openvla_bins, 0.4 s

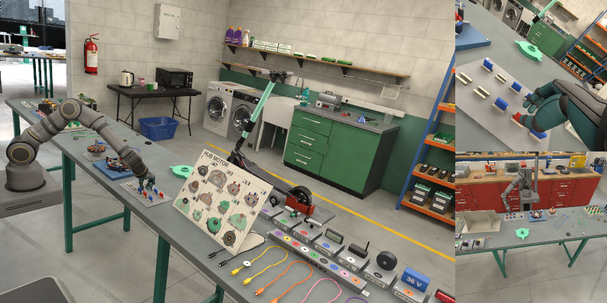R -384 169 1479, -29 84 46, 68 -16 72, 12, tips 12 27 104, 20 52 105, 5 52 105. Base. Camera 773, 15 -93 -34

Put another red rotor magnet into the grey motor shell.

127 135 131 128 128 128 39 128 128 128 128 128 128 128 128 128 128 128 128
